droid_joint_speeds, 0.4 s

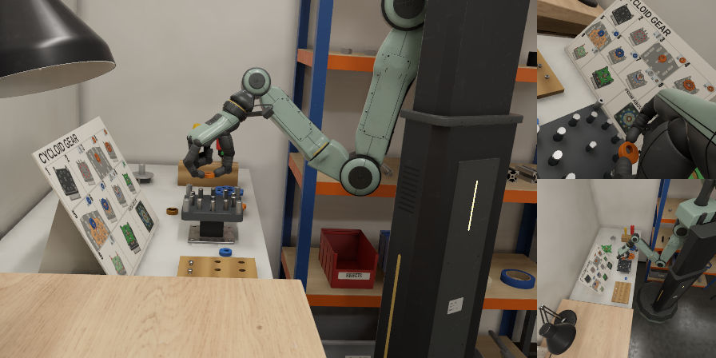R joints -48 3 129 22 -100 -28, 296 378 135, 0 0 -100, 7 100 0, 12, tips 23 34 129, 24 76 131, 8 53 79, -13 50 70. Torso joints 635. Base. Camera -864 949 487, 81 -52 -26, -52 -85 7

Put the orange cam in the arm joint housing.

[-0.09, -0.06, -0.09, 0.20, 0.00, -0.38, 0.93, 0.000, 0.000, 0.000, 0.000, 0.000, 0.000, 0.000, 0.000, 0.000, 0.000, 0.000, 0.000, 0.000, 0.000, 0.000, 0.000]
